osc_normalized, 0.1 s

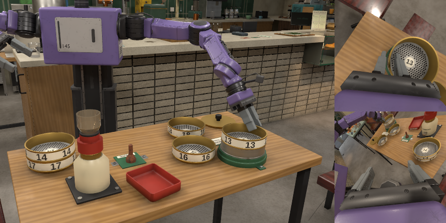R 487 -112 281, 2 85 -52, 92 -22 -33, 94. L 566 676 89, 40 43 -81, 74 -68 0, 25. Base. Camera 1564 365 491, -94 2 -34, 1 100 2

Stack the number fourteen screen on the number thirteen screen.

[0.000, 0.000, 0.000, 0.000, 0.000, 0.000, -1.00, 0.001, 0.000, 0.037, 0.000, 0.000, 0.000, 0.47, 0.000, 0.000, 0.000]
